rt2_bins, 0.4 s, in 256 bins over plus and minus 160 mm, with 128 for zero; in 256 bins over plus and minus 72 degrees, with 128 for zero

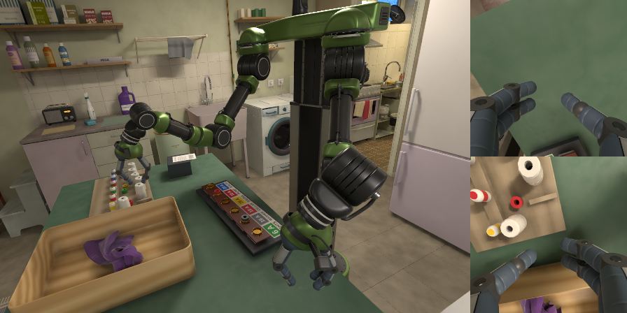R 719 -171 144, -1 -1 -100, -92 39 1, 29, tips 0 -24 146, 12 22 146, -12 22 146. L 599 471 113, 0 0 -100, 77 -63 0, 30, tips 0 24 145, 12 -23 147, -12 -23 147. Base. Camera 902 685 529, -55 -74 -38, -78 62 -7

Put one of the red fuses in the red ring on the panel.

0 167 66 125 129 128 133 197 128 128 128 128 128 128 128 128 128 128 128 128 128 128 128 194 128 128 128 128 128 128 128 128 128 128 128 128
